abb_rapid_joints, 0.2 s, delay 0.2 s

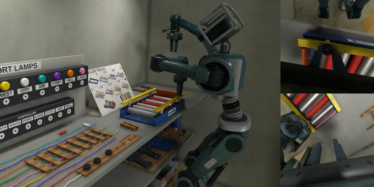R joints 141 46 -103 99 -51 109 -1, 370 -220 1207, 0 0 -100, 83 -56 0, 32. L joints 96 -5 -91 104 -85 87 -84, 281 -107 941, 0 0 -100, 21 98 0, 27. Torso joints 357. Base. Camera -39 1488 1365, 34 -90 -27, -93 -36 4
T_ROB_R: MoveAbsJ [140.9,46.1,-102.8,98.7,-51.3,109.0,-0.7], vmax, fine, tool0;
T_ROB_R: g_MoveTo 32.1;
T_ROB_L: MoveAbsJ [96.0,-4.6,-91.4,103.8,-84.6,86.7,-84.0], vmax, fine, tool0;
T_ROB_L: g_MoveTo 26.9;
Set_torso [357.0];
Set_base [0.0,0.0,0.0];

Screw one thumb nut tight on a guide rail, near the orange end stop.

T_ROB_R: MoveAbsJ [140.9,46.1,-102.8,98.6,-51.3,109.0,-0.7], vmax, fine, tool0;
T_ROB_L: MoveAbsJ [94.4,-4.8,-90.4,103.7,-85.8,88.1,-132.4], vmax, fine, tool0;
T_ROB_L: g_MoveTo 16.3;
Set_base [0.0,-0.2,0.0];
